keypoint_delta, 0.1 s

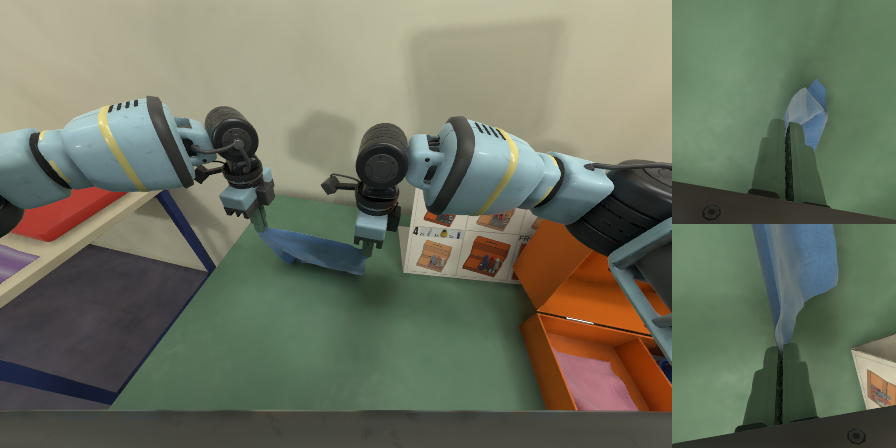R 65 358 296, 0 100 2, 24 -2 97, 2. L -171 356 365, -1 100 0, 25 0 97, 2. Base. Head 0 44. Camera 550, 0 70 72, 100 0 0

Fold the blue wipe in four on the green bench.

R497518481499500504497500496 L494518481500500496502500505 E500500
